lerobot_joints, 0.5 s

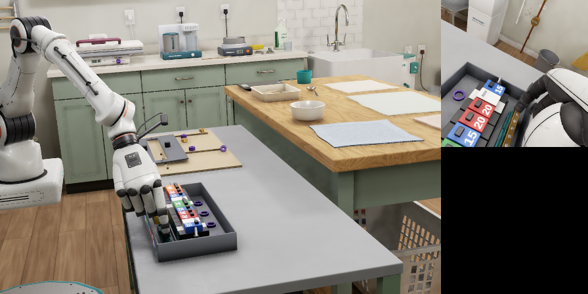R joints 56 29 93 -27 28 45, 459 -594 64, 22 6 -97, 4 -100 -6, 58, tips 22 14 177, 22 122 178, 9 64 89, -14 61 79, -31 59 72. Torso joints 405. Base. Camera 339 -1883 605, 20 94 -27, 97 -23 -5
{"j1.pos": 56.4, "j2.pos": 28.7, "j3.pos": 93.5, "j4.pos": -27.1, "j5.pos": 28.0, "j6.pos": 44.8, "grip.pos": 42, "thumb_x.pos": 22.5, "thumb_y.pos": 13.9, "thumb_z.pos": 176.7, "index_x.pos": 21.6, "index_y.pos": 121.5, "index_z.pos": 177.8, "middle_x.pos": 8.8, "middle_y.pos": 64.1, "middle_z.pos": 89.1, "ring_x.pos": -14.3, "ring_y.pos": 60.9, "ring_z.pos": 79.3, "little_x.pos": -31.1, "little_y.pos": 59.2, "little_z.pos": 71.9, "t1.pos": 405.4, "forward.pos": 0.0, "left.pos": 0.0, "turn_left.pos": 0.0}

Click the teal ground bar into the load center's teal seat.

{"j1.pos": 56.7, "j2.pos": 29.4, "j3.pos": 93.5, "j4.pos": -27.0, "j5.pos": 26.6, "j6.pos": 45.1, "grip.pos": 31, "thumb_x.pos": 23.5, "thumb_y.pos": 30.0, "thumb_z.pos": 175.7, "index_x.pos": 22.6, "index_y.pos": 106.1, "index_z.pos": 177.1, "middle_x.pos": 8.8, "middle_y.pos": 64.2, "middle_z.pos": 89.0, "ring_x.pos": -14.6, "ring_y.pos": 60.6, "ring_z.pos": 79.4, "little_x.pos": -30.4, "little_y.pos": 58.9, "little_z.pos": 72.4, "t1.pos": 405.4, "forward.pos": 0.0, "left.pos": 0.0, "turn_left.pos": 0.0}
